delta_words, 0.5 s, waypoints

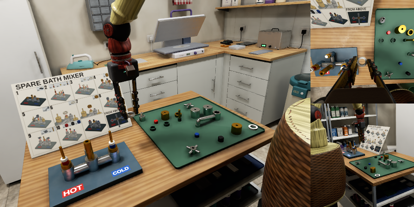R -117 318 638, 1 100 1, 88 -1 47, 33. Base. Camera 486, -3 42 91, 100 7 0

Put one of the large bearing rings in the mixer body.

R left 115 up 13 near 114 tipnear 1 close 12 B500500500
